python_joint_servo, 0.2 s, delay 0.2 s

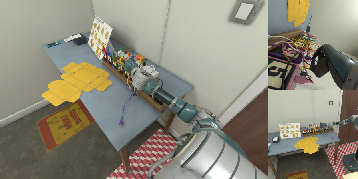R joints 6 48 -3 104 -11 -44 -14, 593 -484 991, 43 -84 -32, 90 41 13, 0, tips 18 38 106, 19 53 108, 6 45 64, -10 43 57, -22 42 52. Torso joints 723. Base. Head -41 46. Camera 113 -58 1445, 52 -45 -72, -66 -75 0
arm.servo_j([0.102, 0.832, -0.046, 1.812, -0.190, -0.773, -0.237])
arm.gripper.move(0.000)
arm.move_thumb(0.018, 0.038, 0.106)
arm.move_index(0.019, 0.053, 0.108)
arm.move_middle(0.006, 0.045, 0.064)
arm.move_ring(-0.010, 0.043, 0.057)
arm.move_little(-0.022, 0.042, 0.052)
torso.move(0.723)
base.move(0.000, 0.000, 0.000)
head.move(-0.719, 0.806)

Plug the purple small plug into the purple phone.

arm.servo_j([0.101, 0.828, -0.047, 1.805, -0.195, -0.766, -0.235])
arm.move_thumb(0.018, 0.045, 0.103)
arm.move_index(0.020, 0.047, 0.105)
arm.move_ring(-0.010, 0.043, 0.056)
arm.move_little(-0.022, 0.042, 0.051)
